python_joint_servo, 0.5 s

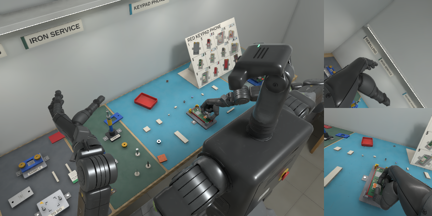R joints 5 75 -29 131 42 -43 69, 360 -238 831, -2 43 -90, 100 -5 -4, 3, tips 17 33 106, 18 59 108, 6 43 69, -10 41 61, -21 40 55. L joints 20 55 47 141 68 -74 113, 359 339 1300, 70 -72 7, -72 -70 0, 96, tips 15 12 123, 21 -106 124, 4 -106 125, -13 -107 122, -28 -104 102. Torso joints 276. Base. Camera -148 469 1743, 54 -45 -71, -63 -78 1
right.servo_j([0.089, 1.311, -0.502, 2.291, 0.730, -0.746, 1.209])
right.gripper.move(0.003)
right.move_thumb(0.017, 0.033, 0.106)
right.move_index(0.018, 0.059, 0.108)
right.move_middle(0.006, 0.043, 0.069)
right.move_ring(-0.010, 0.041, 0.061)
right.move_little(-0.021, 0.040, 0.055)
left.servo_j([0.346, 0.960, 0.823, 2.459, 1.192, -1.289, 1.969])
left.gripper.move(0.096)
left.move_thumb(0.015, 0.012, 0.123)
left.move_index(0.021, -0.106, 0.124)
left.move_middle(0.004, -0.106, 0.125)
left.move_ring(-0.013, -0.107, 0.122)
left.move_little(-0.028, -0.104, 0.102)
torso.move(0.276)
base.move(0.000, 0.000, 0.000)

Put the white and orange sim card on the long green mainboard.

right.servo_j([0.085, 1.295, -0.510, 2.280, 0.713, -0.746, 1.205])
right.gripper.move(0.000)
right.move_thumb(0.017, 0.034, 0.105)
right.move_index(0.018, 0.056, 0.107)
